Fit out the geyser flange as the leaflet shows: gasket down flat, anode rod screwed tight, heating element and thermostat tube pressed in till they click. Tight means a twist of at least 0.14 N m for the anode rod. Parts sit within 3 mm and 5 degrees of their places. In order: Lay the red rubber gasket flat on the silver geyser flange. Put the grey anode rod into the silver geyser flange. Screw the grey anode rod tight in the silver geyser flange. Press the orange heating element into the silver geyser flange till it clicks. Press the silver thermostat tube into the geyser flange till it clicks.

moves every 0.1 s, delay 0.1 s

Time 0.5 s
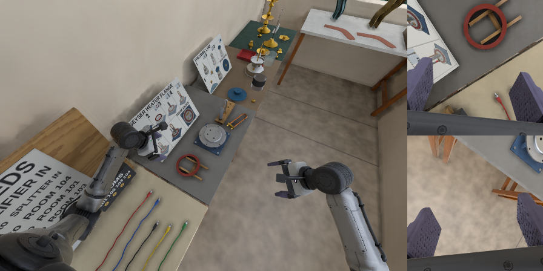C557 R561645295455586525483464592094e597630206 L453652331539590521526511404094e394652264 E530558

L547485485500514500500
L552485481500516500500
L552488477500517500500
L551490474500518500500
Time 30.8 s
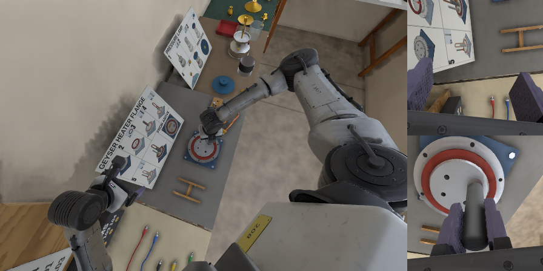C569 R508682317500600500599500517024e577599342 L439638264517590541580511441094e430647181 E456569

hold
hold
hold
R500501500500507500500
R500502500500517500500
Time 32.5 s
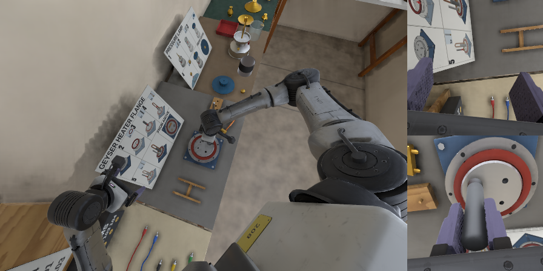C569 R508683318500600500451500413024e584612335 L439638264517590541580512441094e430647181 E456569

R501501498500553500500
R501501498500553500500
R500501498500553500500e504509493
R500501498500553500500
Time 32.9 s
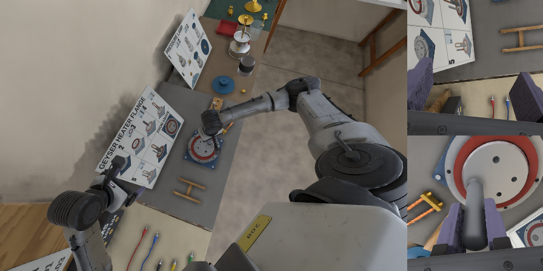C569 R508683318500600500403500474024e586616331 L439638264517590541580512441094e430647181 E456569

R500501498500553500500
R500501498500550500500
R500501498500533500500
R500501498500515500500
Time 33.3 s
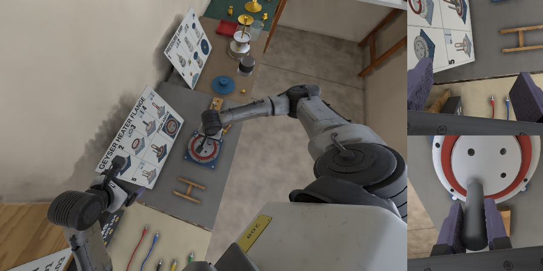C569 R508683318500600500408500540024e587621328 L439638264517590541580512441094e430647181 E456569

hold
hold
R500500499500500500500
hold
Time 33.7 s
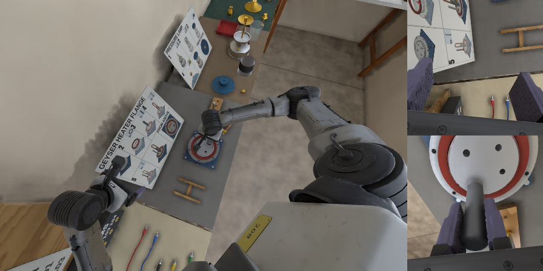C569 R508683318500600500410500544024e587621327 L439638264517590541580512441094e430647181 E456569

hold
hold
R500500500500500500500
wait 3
R500500500500500500515
R500500500500500500509
hold
hold
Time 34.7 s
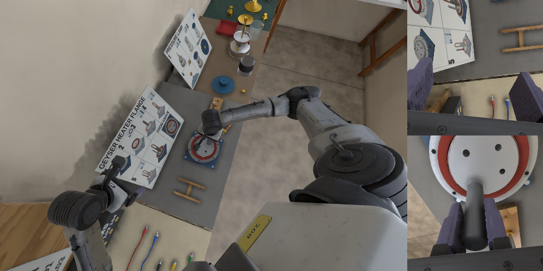C569 R508683318500600500411500545032e587621327 L439638264517590541580512441094e430647181 E456569

hold
R500500499500486500500
R500501498500464500500
R500501499500451500500
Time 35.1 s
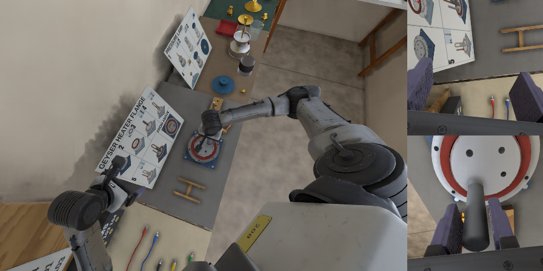C569 R508684317500600500402500521033e587620329 L439638264517590541580511441094e430647181 E456569

R500500500500448500500
R500500500500449500500
R500500500500449500500e495487510
R500500500500448500500
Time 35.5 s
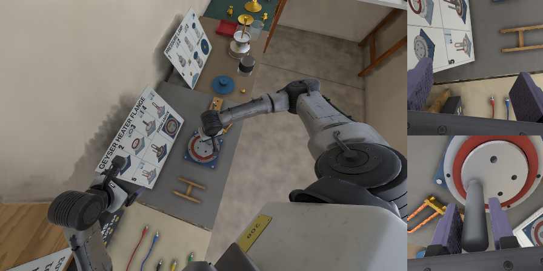C569 R508684317500600500415500447033e585615332 L439638264517590541580511441094e430647181 E456569

R500499501500447500500
R500500500500448500500
R500500500500448500500
R500500500500448500500
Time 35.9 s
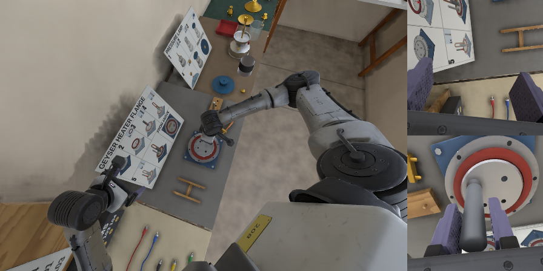C569 R508684317500600500478500403033e583611335 L439638264517590541580512441094e430647181 E456569

R500500500500448500500e494488508
R500500500500448500500
R500499500500448499500
R500500500500448499500
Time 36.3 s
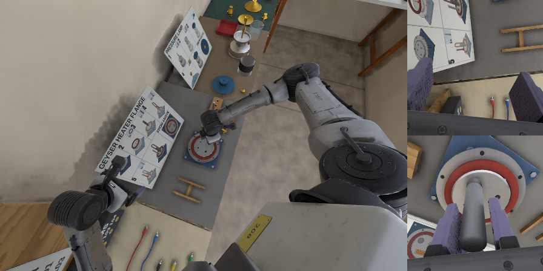C569 R508684317500600500553500415033e581607338 L439638264517590541580512441094e430647181 E456569

R500500500500448500500
R500500500500448500500
R500500500500448500500
R500500500500448500500e492488506
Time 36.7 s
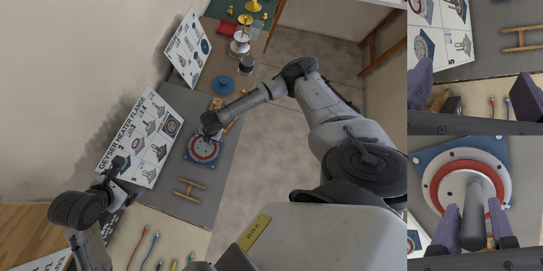C569 R508684317500600500597500477033e578603340 L439638264517590541580512441094e430647181 E456569

R500500500500448500500
R500499500500448500500
R500500500500449500500
R500500500500449500500
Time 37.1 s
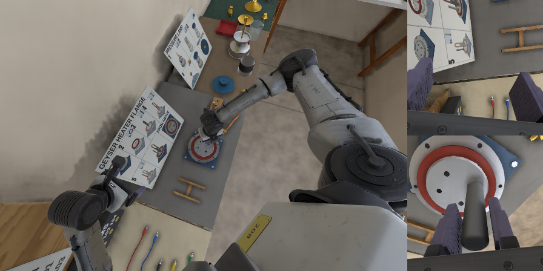C569 R508684317500600500585500552033e575598343 L439638264517590541580512441094e430647181 E456569

R500500500500448499500
R500500500500448499500
R500500500500448500500e490487505
R500500500499448500500
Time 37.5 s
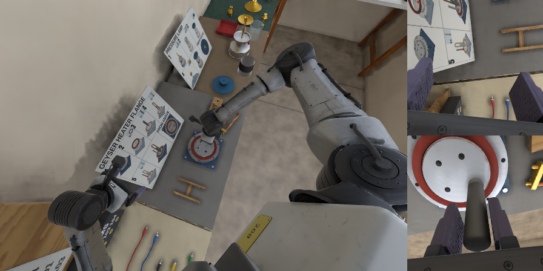C569 R508684317500600501524500597033e571594345 L439638264517590541580512441094e430647181 E456569

R500499500499448500500
R500500500500462500500
R500500500500483500500
R500500500500496500500
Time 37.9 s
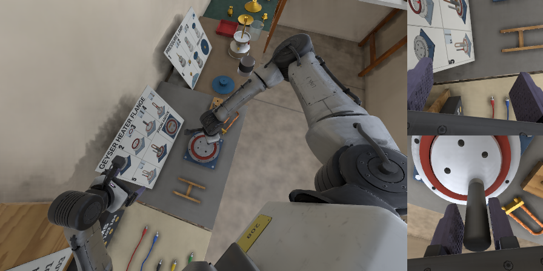C569 R508684317500600500471500596033e568590346 L439638264517590541580512441094e430647181 E456569

R500500500500500500467
hold
hold
hold
hold
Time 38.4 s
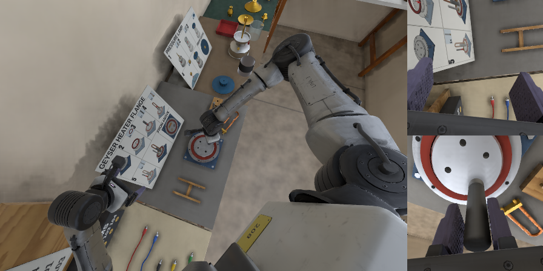C569 R508684318500600500470500596024e568590346 L439638264517590541580512441094e430647181 E456569

hold
hold
R501500498500513500500
R501500498500534500500
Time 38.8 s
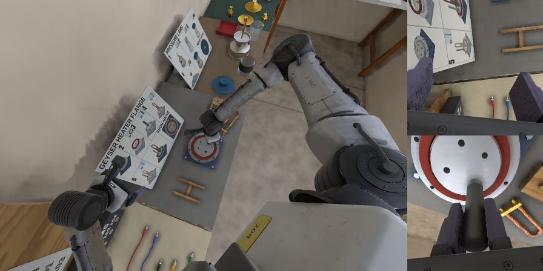C569 R508684318500600500477500597024e569591346 L439638264517590541580512441094e430647181 E456569

R501500498500548500500
R501500498500552500500
R501500498500552500500
R501500498500552500500
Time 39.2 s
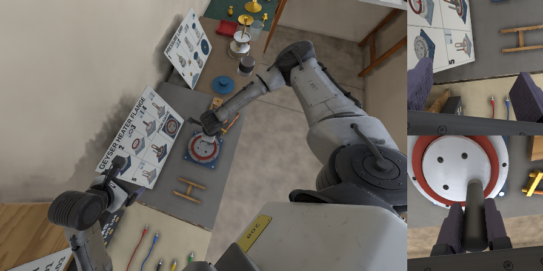C569 R508684318500600500548500587024e573596344 L439638264517590541580512441094e430647181 E456569

R501500498500553500500e507508497
R501500498500553500500
R501500498500552500500
R501500498500552500500
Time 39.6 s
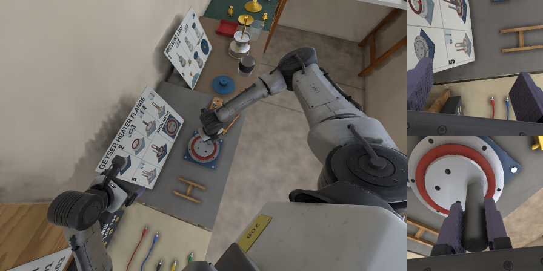C569 R508684318500600500596500528024e576600342 L439638264517590541580512441094e430647181 E456569

R501500498500552500500
R501500498500553500500
R500500498500553500500
R500500498500552500500e505508495
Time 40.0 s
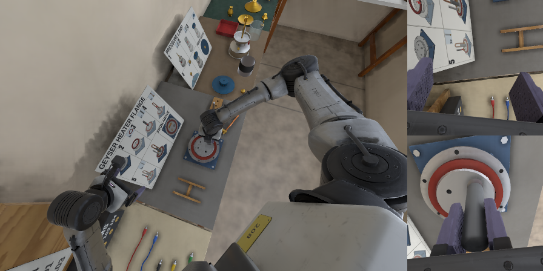C569 R508684318500600500588500453024e579604340 L439638264517590541580512441094e430647181 E456569

R500500498500552500500
R500500498500552500500
R501500498500553500500
R500500498500553500500
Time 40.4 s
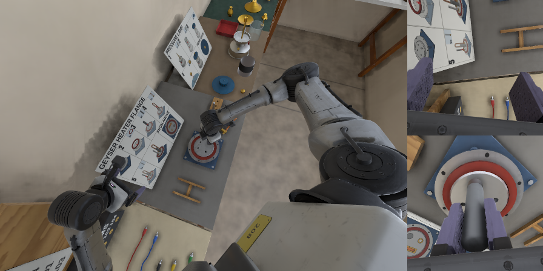C569 R508687320500600500531500405024e581612339 L439641265517590541580512441094e431650182 E456569

R500500498500552500500e504508495
R500500498500552500500
R500500498500552500500
R500500498500553500500
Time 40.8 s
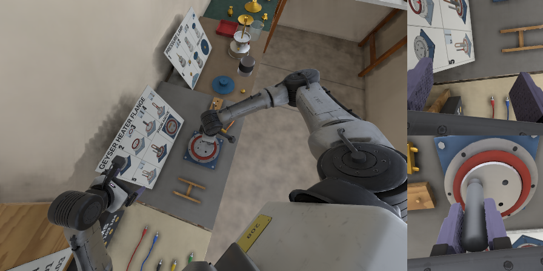C569 R508684318500600500455500411024e584612334 L439638264517590541580512441094e430647181 E456569

R500500498500553500500
R500500498500552500500e504509494
R500500498500552500500
R500500498500552500500
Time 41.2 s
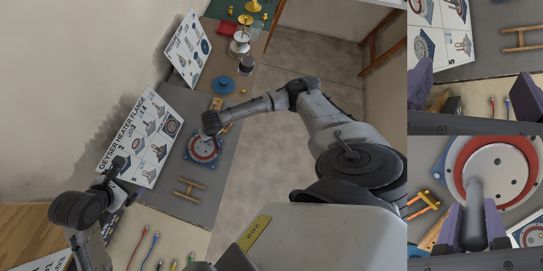C569 R508684318500600500405500468024e586617331 L439638264517590541580512441094e430647181 E456569

R500500498500553500500
R501500498500552500500
R501500498500539500500
R501500498500518500500
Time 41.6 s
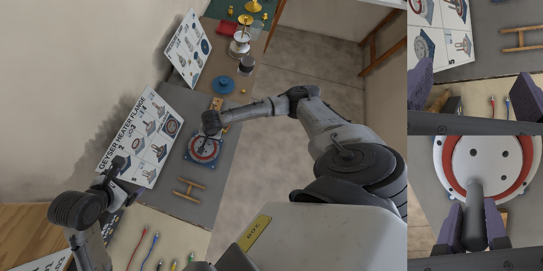C569 R508684318500600500407500536024e588622327 L439638264517590541580512441094e430647181 E456569

R501500498500505500500
hold
R500500499
hold
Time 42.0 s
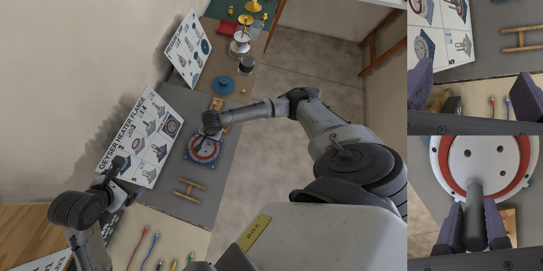C569 R508684318500600500408500540024e588622327 L439638264517590541580512441094e430647181 E456569

hold
hold
hold
R500500500
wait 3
R500500499500502500514
R500500498500504500509
hold
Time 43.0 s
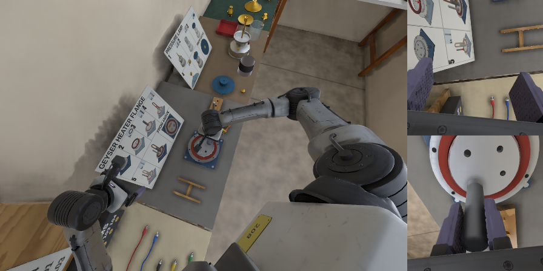C569 R508684318500600500409500542024e588622327 L439638264517590541580512441094e430647181 E456569

hold
hold
hold
hold
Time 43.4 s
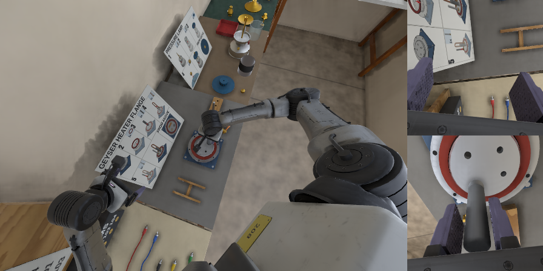C569 R508684317500600500410500543033e588622327 L439638264517590541580512441094e430647181 E456569

hold
R500500500500479500500
R500500500500457500500
R501500501500449500500
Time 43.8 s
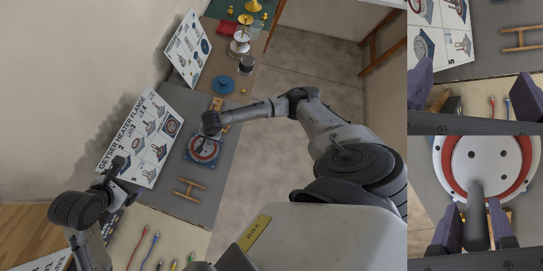C569 R508684317500600500401500514033e587621328 L439638264517590541580512441094e430647181 E456569

R501500501500448500500
R500500500500448500500e495487511
R500499500500448500500
R500499500500448499500
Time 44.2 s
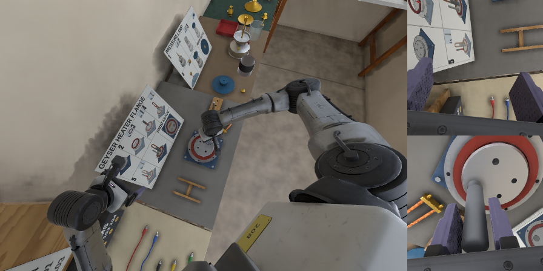C569 R508684317500600500420500440033e585615332 L439638264517590541580512441094e430647181 E456569

R500500500500448499500
R500500500500448500500
R500500500500448500500
R500500500500448500500e494488508
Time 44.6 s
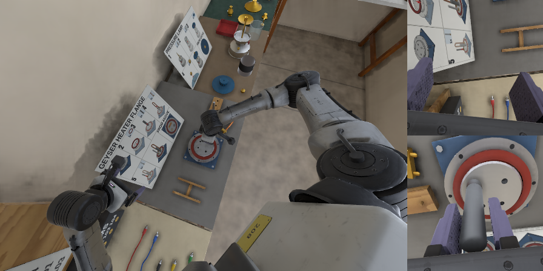C569 R508684317500600500485500401033e583611335 L439638264517590541580512441094e430647181 E456569

R500500500500448500500
R500500501500448500500
R500500500500448499500
R500500500500448500500
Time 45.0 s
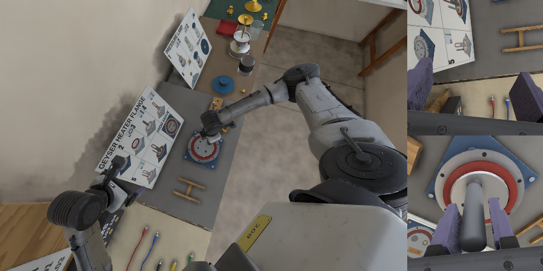C569 R508684317500600500559500419033e581607338 L439638264517590541580511441094e430647181 E456569

R500500500499448500500
R500500500500448500500e493488506
R499499500500448500500
R499499500500448500500
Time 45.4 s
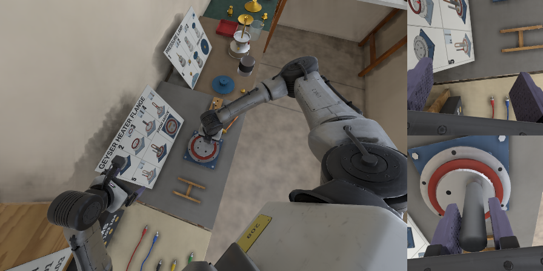C569 R508684317500600500599500485033e578602341 L439638264517590541580512441094e430647181 E456569

R501500500500448500500
R501500500500448500500
R500500500500448500500
R499500500500449500500
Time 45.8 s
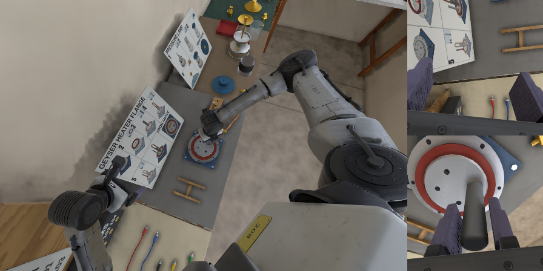C569 R508684317500600500581500559033e575599342 L439638264517590541580511441094e430647181 E456569

R500500500500448500500e490487506
R500500500500448500500
R500499500500448500500
R500500500500448500500
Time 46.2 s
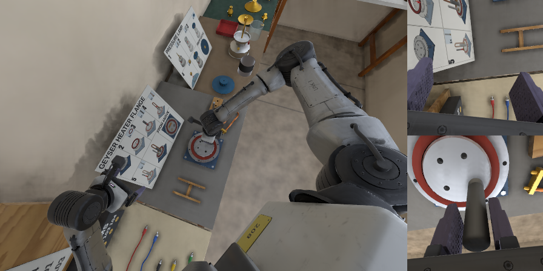C569 R508684317500600500516500599033e571594345 L439638264517590541580512441094e430647181 E456569

R500500500500452500500
R500500500500470500500
R500500500500489500500
hold
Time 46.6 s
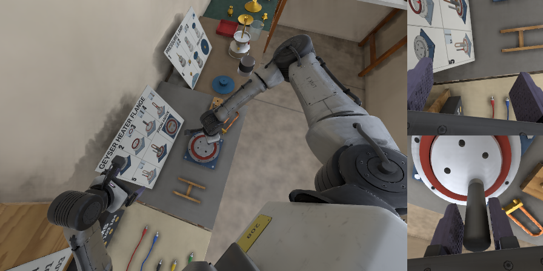C569 R508684317499600500470500595033e569591346 L439638264517590541580512441094e430647181 E456569

R500500500500500500467
hold
hold
hold
hold
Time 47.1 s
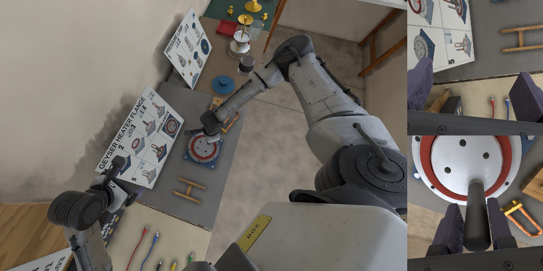C569 R508684318499600500470500595024e569591346 L439638264517590541580512441094e430647181 E456569

hold
R501500498500504500500
R501500498500522500500
R500500498500541500500
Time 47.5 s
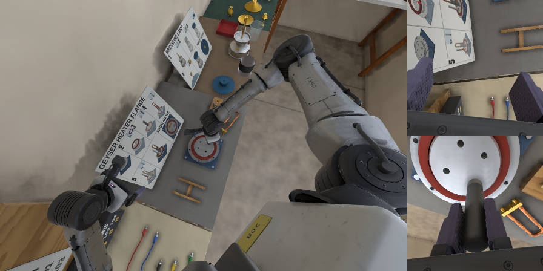C569 R508684318499600500483500599024e570592345 L439638264517590541580512441094e430647181 E456569

R500500498500550500500
R501500498500552500500
R501500498500552500500e507509496
R500500498500553500500
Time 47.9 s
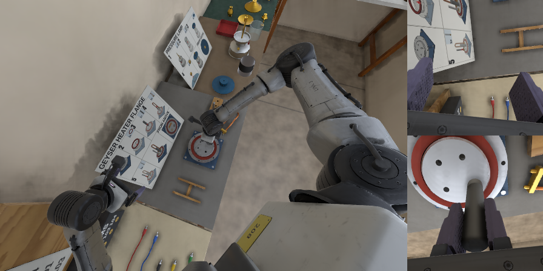C569 R508684318500600501555500584024e573596344 L439638264517590541580512441094e430647181 E456569

R500500498500553500500
R500500498500552500500
R500500498500552500500
R500500498500553500500
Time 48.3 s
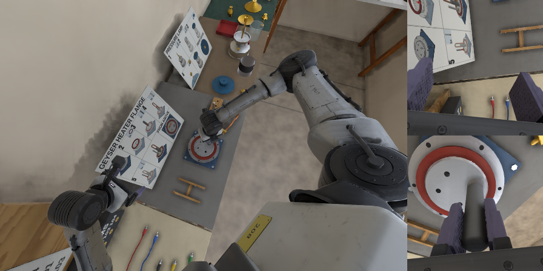C569 R508684318500600500598500521024e577601341 L439638264517590541580512441094e430647181 E456569

R500500498500553500500
R500500498500552500500e506508496
R500500498500552500500
R500500498500553500500
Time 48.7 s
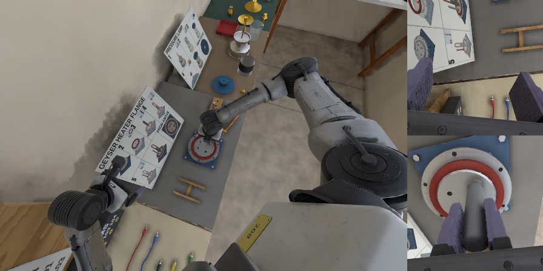C569 R508684318500600500585500447024e579605339 L439638264517590541580512441094e430647181 E456569

R500500498500553500500
R500500498500552500500
R500500498500552500500e505508495
R500500498500552500500
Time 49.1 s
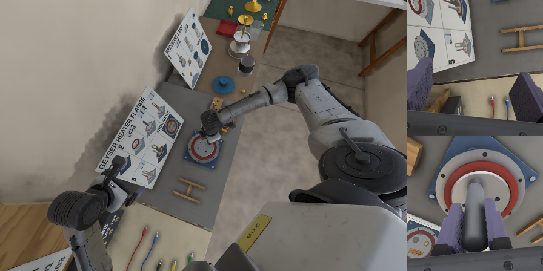C569 R508684318500600500523500403024e582609337 L439638264517590541580512441094e430647181 E456569

R500500498500553500500
R500500498500553500500
R500500498500553500500
R500500498500552500500e505509494
